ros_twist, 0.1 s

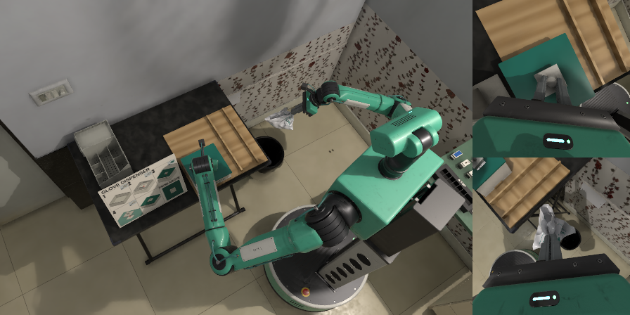R 532 -180 904, 42 40 -82, 68 -73 -1, 2. L 626 278 834, 30 -36 -88, -75 -66 1, 20. Base. Camera 67 758 2383, 28 -35 -89, -68 -73 6

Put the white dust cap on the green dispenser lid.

right_twist: {linear: {x: 0.000, y: 0.000, z: 0.000}, angular: {x: 0.00, y: 0.00, z: 0.00}}
right_gripper: {position: 0.003}
left_twist: {linear: {x: 0.000, y: 0.000, z: -0.005}, angular: {x: 0.00, y: 0.00, z: 0.00}}
left_gripper: {position: 0.000}
cmd_vel: {linear: {x: 0.000, y: 0.000}, angular: {z: 0.00}}
